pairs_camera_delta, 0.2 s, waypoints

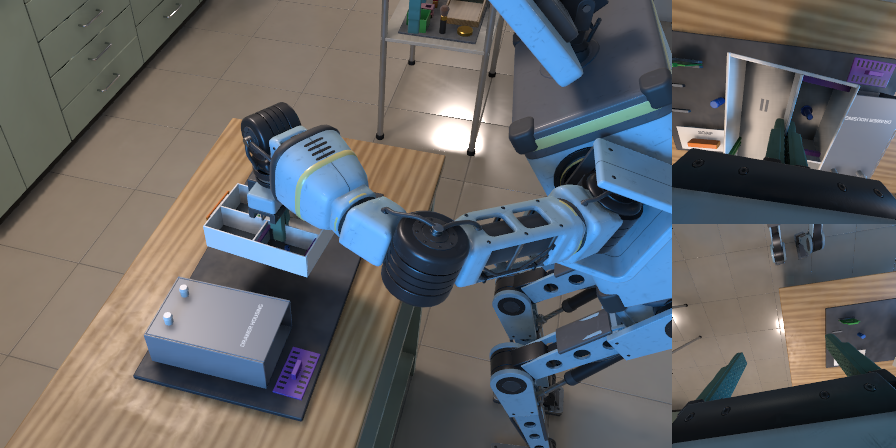R 154 -403 1336, 1 72 70, -20 69 -70, 110. L -92 13 1191, 1 72 69, -39 64 -66, 3. Base. Camera 981, -1 -72 -70

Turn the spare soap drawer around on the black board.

R: position x=+0 y=+0 z=+0 | L: position x=+0 y=+0 z=+0 rotation rx=+0.2 ry=+14.0 rz=+13.6 grip=-3 | base forward=+0 left=+0 turn_left=+0.0
